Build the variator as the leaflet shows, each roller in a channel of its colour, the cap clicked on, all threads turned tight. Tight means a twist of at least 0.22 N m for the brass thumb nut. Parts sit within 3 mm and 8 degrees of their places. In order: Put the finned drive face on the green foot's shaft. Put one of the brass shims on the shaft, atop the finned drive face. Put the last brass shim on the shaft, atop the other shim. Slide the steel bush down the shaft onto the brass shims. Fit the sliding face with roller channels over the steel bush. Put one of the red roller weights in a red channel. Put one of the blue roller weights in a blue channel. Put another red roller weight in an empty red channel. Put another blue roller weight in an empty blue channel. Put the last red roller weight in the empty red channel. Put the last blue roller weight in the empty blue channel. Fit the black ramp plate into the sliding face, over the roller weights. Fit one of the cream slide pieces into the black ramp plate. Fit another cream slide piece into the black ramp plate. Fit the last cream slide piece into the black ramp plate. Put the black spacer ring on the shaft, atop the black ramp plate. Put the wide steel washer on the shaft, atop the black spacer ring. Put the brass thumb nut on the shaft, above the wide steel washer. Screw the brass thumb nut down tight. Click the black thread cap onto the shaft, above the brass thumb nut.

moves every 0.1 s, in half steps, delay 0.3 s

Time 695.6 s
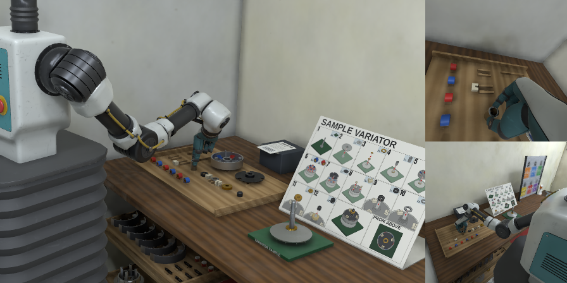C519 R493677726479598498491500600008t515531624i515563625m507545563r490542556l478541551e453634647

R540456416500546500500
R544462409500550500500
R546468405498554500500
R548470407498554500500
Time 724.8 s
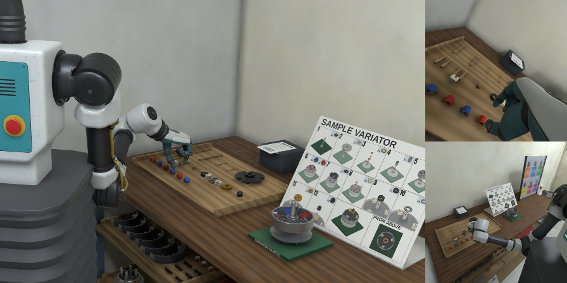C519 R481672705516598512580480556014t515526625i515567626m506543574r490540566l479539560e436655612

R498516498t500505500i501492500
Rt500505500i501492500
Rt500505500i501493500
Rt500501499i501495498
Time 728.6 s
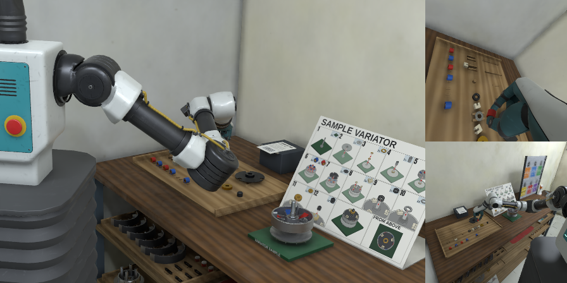C519 R508657695500599510498490599003t515533625i517556626m506546563r490542556l478542551e504626587

B500500457
B500500444
B500500435
B500500430
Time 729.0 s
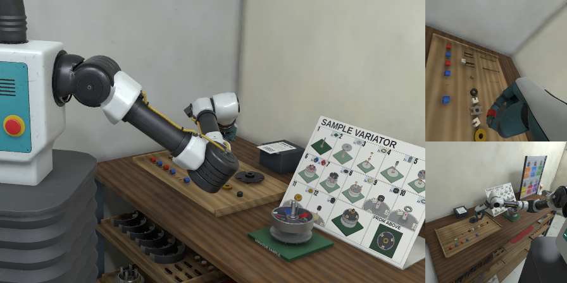C519 R512657690501599510502490599003t516533625i516557626m506546563r490543556l478542551e504626583

B500500429
B500500432
B500500439
B500500450
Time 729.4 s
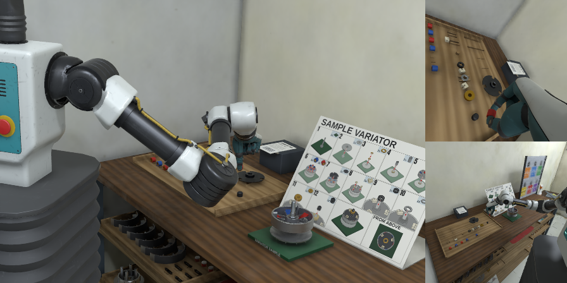C519 R530657666502599510521490597003t516533625i516557626m506546563r490543556l478542551e502626562

B500500463
B500500479
hold
hold
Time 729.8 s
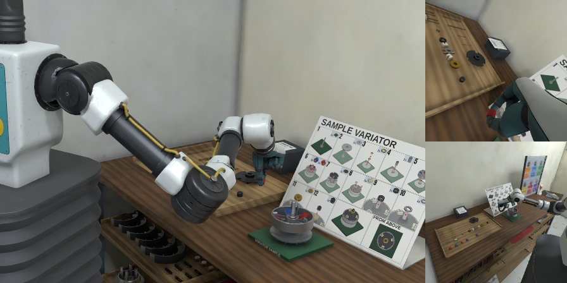C519 R542656640504599510538489592003t516533625i516557626m506546563r490543556l478542551e496626542

hold
hold
hold
R502488494498492500500
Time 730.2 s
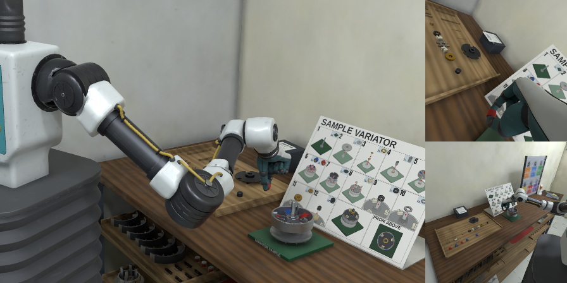C519 R544657634505599510541489590003t516533625i516557626m506546563r490543556l478542551e495626538

R511480487498482500500
R524482472496464502500
R535490458494450502500
R543494451494440502500
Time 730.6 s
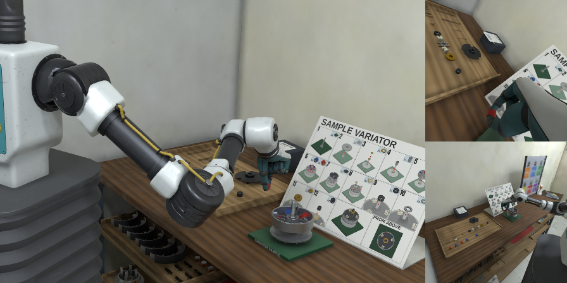C519 R544656634504599509540490591003t516533625i516557626m506546563r490543556l478542551e495625538

R545494449494436502500
R545494449494434500500
R543496449492430499500
R541502451492434497500t503513496i501490497
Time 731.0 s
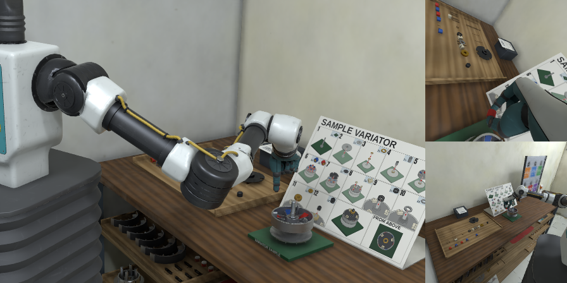C519 R551654627502600506511494599003t516533625i516557626m506546563r490543556l478542551e502612536

R533514456494440498500
R520530469494458500500
R507540484496478500500
R498532496
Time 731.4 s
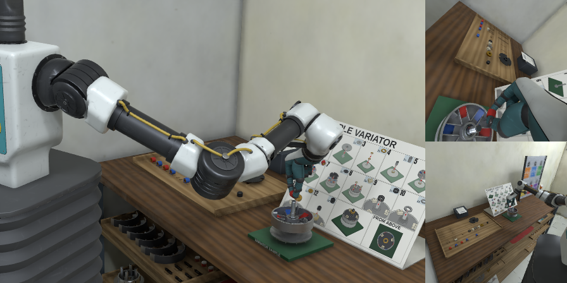C519 R561654617500600502467498594003t516533624i516557626m506546563r490543556l478542551e506614550

R496512498498498498500t500512496i502488495
hold
hold
hold
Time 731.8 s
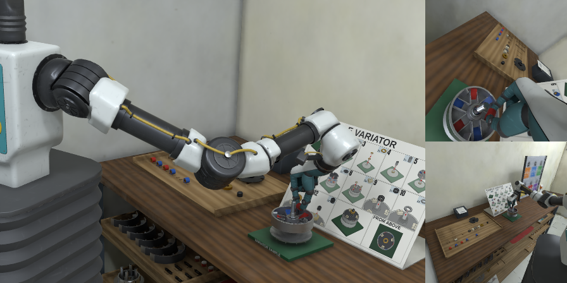C519 R564661613500600501449499586003t517534624i516558626m507545563r490543556l478542551e507615561

R500504500500504500500
R504510498
R504514498500504500500
R500510498
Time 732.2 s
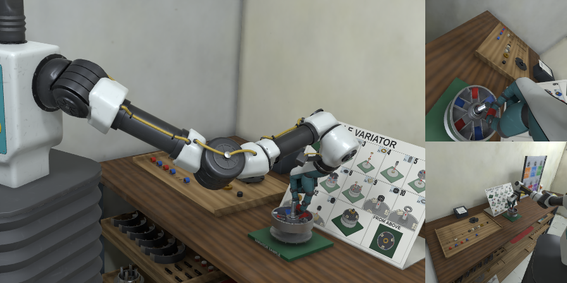C519 R564662613500600500449500586003t517534624i516558626m507545563r490543556l478542551e507615562

R496508500
R496506500
R496506500500496498500
R496504502500490498500t499511496i502488496
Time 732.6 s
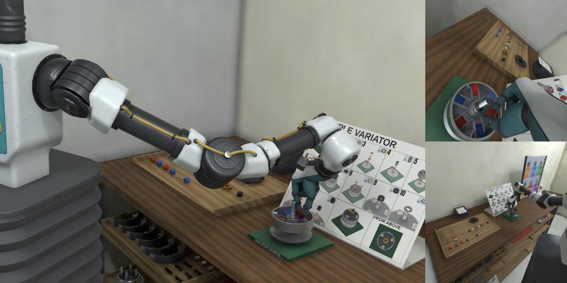C519 R565665613500600500451500587003t517534624i516558626m507545563r490543556l478542551e507615563

R494502504500482500500
R492500505500472500500
R488502505502464496500
R486504505505460492500
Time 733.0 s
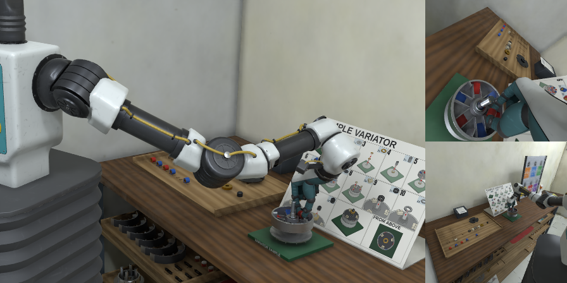C519 R565666613501600500448500586003t517534624i516557626m507545563r490543556l478542551e506615565

R486502503507466490500
R488502501509476491500
R490498497507488492500
hold
